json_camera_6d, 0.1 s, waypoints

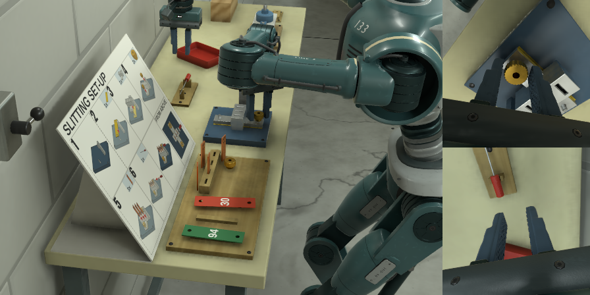R -113 -277 1970, -2 86 52, -99 -10 13, 25. L 94 -85 1770, -1 85 52, -93 18 -33, 32. Base. Camera 891, 1 -86 -52
{"right": {"position": [-0.113, -0.277, 1.970], "rotation": [-0.158, 0.507, -0.847, -0.987, -0.097, 0.126], "gripper": 0.025}, "left": {"position": [0.094, -0.085, 1.770], "rotation": [0.373, 0.486, -0.791, -0.928, 0.184, -0.325], "gripper": 0.032}, "base": [0.000, 0.000, 0.000]}

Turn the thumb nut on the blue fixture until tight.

{"right": {"position": [-0.113, -0.277, 1.970], "rotation": [-0.158, 0.502, -0.851, -0.987, -0.098, 0.126], "gripper": 0.025}, "left": {"position": [0.095, -0.086, 1.770], "rotation": [0.877, 0.259, -0.405, -0.481, 0.449, -0.753], "gripper": 0.032}, "base": [0.000, 0.000, 0.000]}
